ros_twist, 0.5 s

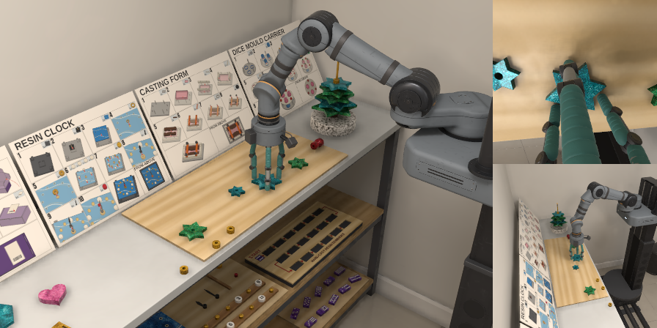R 563 190 25, 0 0 -100, 64 -77 0, 71. Base. Camera -415 1504 1075, 54 -66 -52, -78 -63 1

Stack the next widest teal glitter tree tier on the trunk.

twist: {linear: {x: 0.000, y: 0.000, z: 0.000}, angular: {x: 0.00, y: 0.00, z: 0.00}}
gripper: {position: 0.054}
cmd_vel: {linear: {x: 0.000, y: 0.000}, angular: {z: 0.000}}
